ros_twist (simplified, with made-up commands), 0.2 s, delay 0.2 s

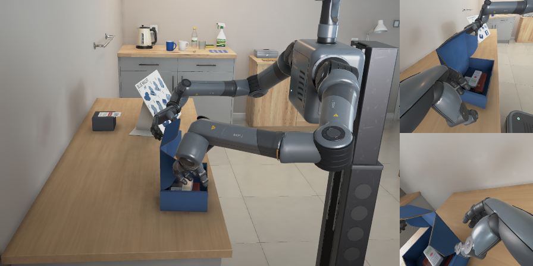R 591 -150 979, -30 81 -51, 95 29 -9, 44, tips 16 16 124, 26 77 125, 6 77 125, -15 78 121. L 469 231 960, -39 -33 -86, -63 78 -2, 45, tips 17 -16 124, 26 -78 125, 6 -77 125, -15 -78 121. Base. Camera 482 1375 1519, -1 -94 -34, -100 0 3

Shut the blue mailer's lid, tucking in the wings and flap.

right_twist: {linear: {x: 0.002, y: 0.002, z: 0.018}, angular: {x: -0.02, y: -0.08, z: 0.14}}
right_gripper: {position: 0.044}
right_thumb: {thumb_x: 0.000, thumb_y: 0.000, thumb_z: 0.000}
right_index: {index_x: 0.000, index_y: 0.000, index_z: 0.000}
right_middle: {middle_x: 0.000, middle_y: 0.000, middle_z: 0.000}
right_ring: {ring_x: 0.000, ring_y: 0.000, ring_z: 0.000}
left_twist: {linear: {x: 0.122, y: 0.012, z: 0.041}, angular: {x: -0.40, y: 0.36, z: 0.51}}
left_gripper: {position: 0.045}
left_thumb: {thumb_x: 0.000, thumb_y: 0.000, thumb_z: 0.000}
left_index: {index_x: 0.000, index_y: 0.000, index_z: 0.000}
left_middle: {middle_x: 0.000, middle_y: 0.000, middle_z: 0.000}
left_ring: {ring_x: 0.000, ring_y: 0.000, ring_z: 0.000}
cmd_vel: {linear: {x: 0.000, y: 0.000}, angular: {z: 0.00}}
